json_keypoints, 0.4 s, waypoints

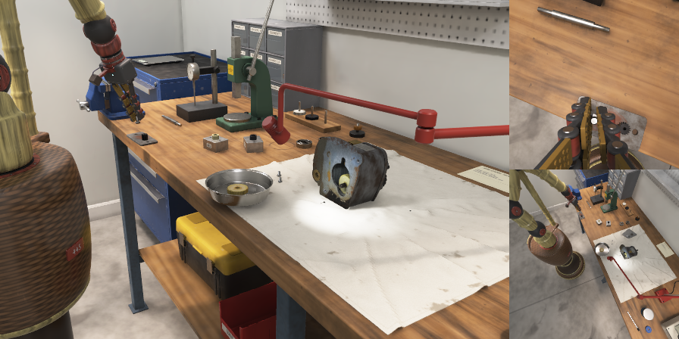R 112 503 76, 13 34 -93, 94 -34 1, 6. Camera 811 -800 464, -23 90 -37, 97 25 0
{"arm": {"points": [95.8, 462.2, 188.1, 99.4, 507.4, 76.2, 123.6, 498.5, 76.4]}}

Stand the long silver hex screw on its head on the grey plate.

{"arm": {"points": [95.3, 461.9, 183.1, 101.0, 506.7, 71.5, 120.2, 499.8, 71.6]}}
